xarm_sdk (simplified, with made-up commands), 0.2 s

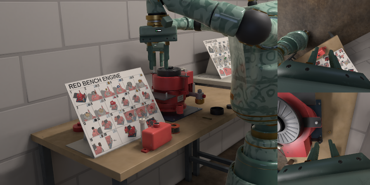R 479 -347 999, 0 1 -100, 89 -45 0, 32. L 468 399 1111, 1 -1 -100, 100 10 1, 34. Base. Camera 458 1359 1263, 8 -97 -24, -100 -7 -5
right.set_servo_cartesian([479.0, -347.1, 998.6, -179.7, -0.2, 63.1])
right.set_gripper_position(244)
left.set_servo_cartesian([467.9, 399.4, 1111.1, 179.7, 0.5, 95.5])
left.set_gripper_position(266)
base.move(0.0, 0.0, 0.0)

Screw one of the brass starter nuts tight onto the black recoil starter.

right.set_servo_cartesian([486.8, -365.0, 967.0, -180.4, -0.2, 84.6])
base.move(0.1, -0.1, 0.0)
